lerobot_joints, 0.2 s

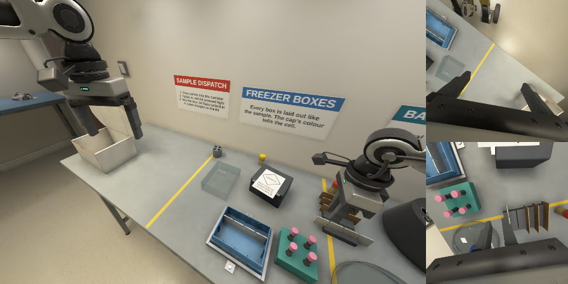R joints 112 66 -119 118 -85 78 -17, 378 -283 122, 0 1 -100, 91 -40 -1, 22. L joints -28 130 42 102 125 -89 36, 401 287 312, 0 0 -100, 0 100 0, 110. Torso joints 408. Base. Camera 128 11 482, 83 10 -55, 12 -99 0
{"right_j1.pos": 112.3, "right_j2.pos": 66.1, "right_j3.pos": -118.6, "right_j4.pos": 118.3, "right_j5.pos": -85.5, "right_j6.pos": 78.5, "right_j7.pos": -16.7, "right_grip.pos": 20, "left_j1.pos": -27.9, "left_j2.pos": 130.0, "left_j3.pos": 42.1, "left_j4.pos": 102.2, "left_j5.pos": 125.3, "left_j6.pos": -89.0, "left_j7.pos": 35.6, "left_grip.pos": 100, "t1.pos": 408.4, "forward.pos": 0.0, "left.pos": 0.0, "turn_left.pos": 0.0}

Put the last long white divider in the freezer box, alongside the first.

{"right_j1.pos": 110.7, "right_j2.pos": 71.4, "right_j3.pos": -119.3, "right_j4.pos": 114.1, "right_j5.pos": -87.8, "right_j6.pos": 78.6, "right_j7.pos": -25.5, "right_grip.pos": 20, "left_j1.pos": -27.9, "left_j2.pos": 130.0, "left_j3.pos": 42.1, "left_j4.pos": 102.1, "left_j5.pos": 125.3, "left_j6.pos": -89.0, "left_j7.pos": 35.6, "left_grip.pos": 100, "t1.pos": 408.3, "forward.pos": 0.0, "left.pos": 0.0, "turn_left.pos": 0.0}
